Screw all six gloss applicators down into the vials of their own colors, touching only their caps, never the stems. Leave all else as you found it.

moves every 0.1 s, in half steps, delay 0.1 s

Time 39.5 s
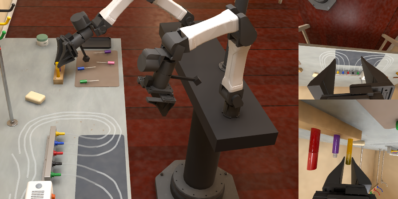C538 R421766640429535438564494423020 L527741544474596492535501406075

R502508500500500498491
R500506502500504498500
R493498505498516500496
R486490510495532503500
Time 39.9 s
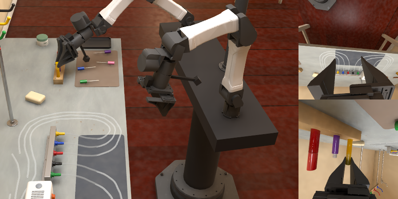C538 R421766640430535438564494423014 L527741544474596492535501406075

R483488515495554503496
R484492522496574501505
R489502527498588498500
R496516534501594494500
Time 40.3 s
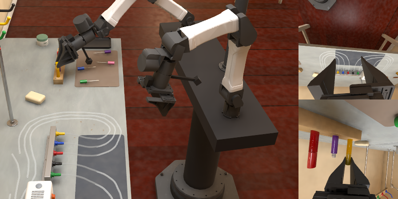C538 R420766640419535452549494413015 L527741544474596492535501406075

R502522537501596492500
R505524538503598492500
R509524538505596493500
R514524537505594493500
